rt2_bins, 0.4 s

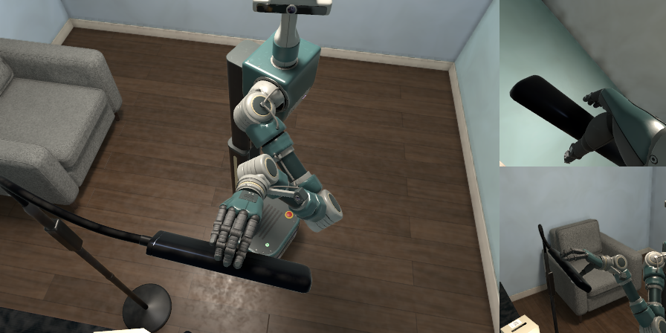R 318 -586 1506, 31 -91 -26, 16 -22 96, 96, tips 15 -12 123, 21 106 124, 4 106 125, -13 107 122, -28 104 102. Camera 454 -735 2133, -31 44 -84, 81 59 0

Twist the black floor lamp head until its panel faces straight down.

0 129 127 128 129 127 128 0 128 130 129 128 126 129 128 126 128 128 126 128 128 126 129
